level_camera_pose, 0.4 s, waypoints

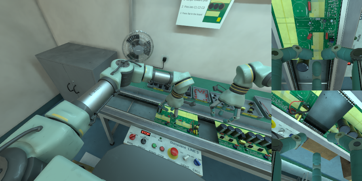R 452 450 302, -7 98 -21, 96 1 -27, 45, tips 0 -31 147, 26 15 147, -27 15 147. L 223 521 373, 1 100 1, 14 1 -99, 19, tips 0 18 133, 15 -9 133, -15 -9 133. Base. Head 22 42. Camera 669, 2 68 73, 100 -3 0
R613613326493598479596501473045t500500500i500500500m500500500 L556630343501600501514501401019t500500500i500500500m500500500 B500500500 E500500

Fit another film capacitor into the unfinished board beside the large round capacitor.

R613613325493597479596501473045 L560637345500600500519500402019i500500501
